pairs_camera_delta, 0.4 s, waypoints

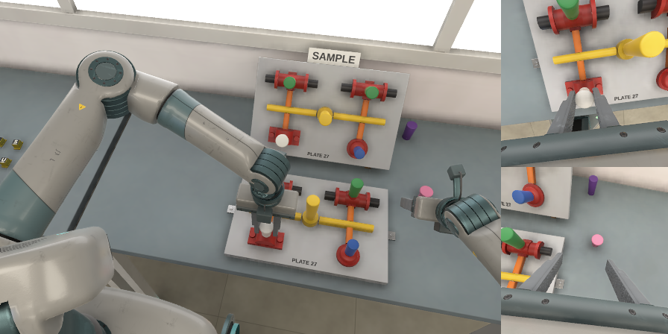R 431 95 960, 12 1 99, 98 13 -12, 90. L 40 153 963, 2 56 83, 98 15 -13, 35. Base. Camera 964, -2 -56 -83

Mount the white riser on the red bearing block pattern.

R: position x=+0 y=+0 z=+0 | L: position x=+1 y=+2 z=+3 rotation rx=+0.0 ry=-0.1 rz=+0.0 grip=+15 | base forward=+0 left=+0 turn_left=+0.0
